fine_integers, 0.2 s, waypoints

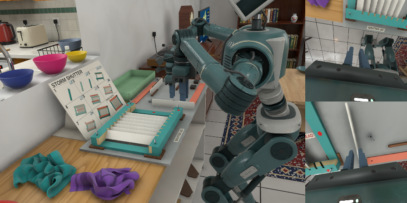R 420 -77 86, 0 1 -100, 3 -100 -1, 15. L 255 330 253, 0 0 -100, -8 -100 0, 18. Base. Camera 38 1203 616, 33 -86 -39, -94 -34 -5
42012,-7678,8631,-31325,-402,-21,1480,25491,32962,25279,31364,-1201,-34,1780,0,0,0

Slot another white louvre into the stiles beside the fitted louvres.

42011,-7678,8031,-31326,-265,-21,1480,25491,32961,25280,31363,-1202,-35,1780,4,13,2
